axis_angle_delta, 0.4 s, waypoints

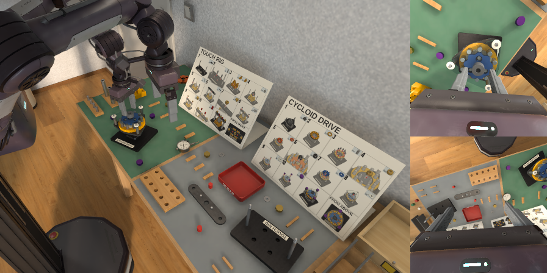R 484 -243 400, 0 0 -100, 0 100 0, 110. L 442 116 153, 0 0 -100, -83 -56 0, 44. Base. Camera 300 -854 869, 33 65 -68, 89 -45 0

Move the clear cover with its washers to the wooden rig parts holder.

right position: 0.1 0.0 0.0; rotation: -0.87 0.48 -0.08 0.1
left position: 0.1 0.1 -2.3; rotation: -0.04 0.68 0.73 0.6
base: 0.0 0.0 0.0
